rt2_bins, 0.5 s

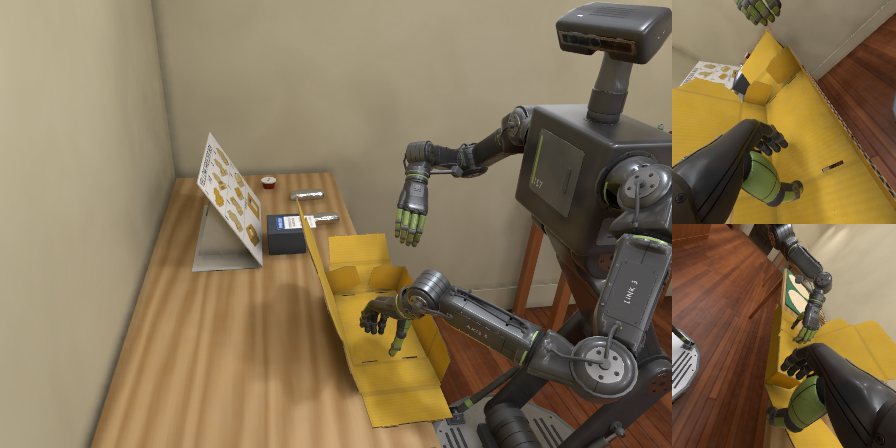R 333 -189 933, 15 7 -99, 25 96 11, 57, tips 15 11 124, 21 83 125, 4 83 125, -12 83 121, -28 85 109. L 468 96 843, 21 3 -98, -17 99 -1, 54, tips 18 -13 124, 21 -81 125, 4 -83 125, -12 -84 122, -28 -86 109. Base. Camera 714 904 1565, -14 -87 -47, -99 15 2

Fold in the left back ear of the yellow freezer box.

0 186 198 132 110 120 146 105 128 128 128 128 128 128 128 128 128 128 128 128 128 128 128 129 218 135 143 122 123 105 128 128 128 128 128 128 128 128 128 128 128 128 128 128 128 128 128 128
